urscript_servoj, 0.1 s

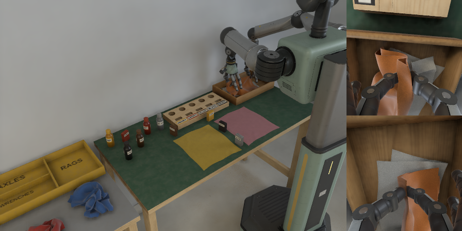R joints 95 12 -126 60 -62 22 -47, 651 -161 83, -2 0 -100, -99 -15 2, 0, tips 0 -7 143, 23 78 145, 0 5 148, -23 77 145. L joints 96 -3 -126 57 -62 25 -17, 626 25 87, -2 0 -100, 99 15 -2, 0, tips 0 12 146, 23 -89 140, 0 -5 147, -23 -78 145. Torso joints 776. Base. Camera -824 1104 1083, 75 -34 -57, -45 -89 -6
servoj([1.6661, 0.2150, -2.2007, 1.0494, -1.0842, 0.3850, -0.8238]) # right
rq_move(255) # right
set_thumb([0.000, -0.007, 0.143]) # right
set_index([0.023, 0.078, 0.145]) # right
set_middle([0.000, 0.005, 0.148]) # right
set_ring([-0.023, 0.077, 0.145]) # right
servoj([1.6685, -0.0470, -2.2047, 0.9969, -1.0736, 0.4316, -0.3054]) # left
rq_move(255) # left
set_thumb([0.000, 0.012, 0.146]) # left
set_index([0.023, -0.089, 0.140]) # left
set_middle([0.000, -0.005, 0.147]) # left
set_ring([-0.023, -0.078, 0.145]) # left
set_torso([0.776])
set_base([0.000, 0.000, 0.0000])

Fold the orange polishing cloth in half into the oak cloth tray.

servoj([1.6343, 0.1877, -2.2081, 0.9778, -1.0631, 0.3913, -0.8477]) # right
set_thumb([0.000, 0.022, 0.124]) # right
set_index([0.023, 0.078, 0.144]) # right
set_middle([0.000, -0.042, 0.106]) # right
set_ring([-0.023, 0.078, 0.145]) # right
servoj([1.6416, -0.0702, -2.2295, 0.9336, -1.0531, 0.4338, -0.3270]) # left
set_thumb([0.000, -0.022, 0.123]) # left
set_index([0.023, -0.090, 0.140]) # left
set_middle([0.000, 0.042, 0.106]) # left
set_base([0.000, 0.000, -0.0002])
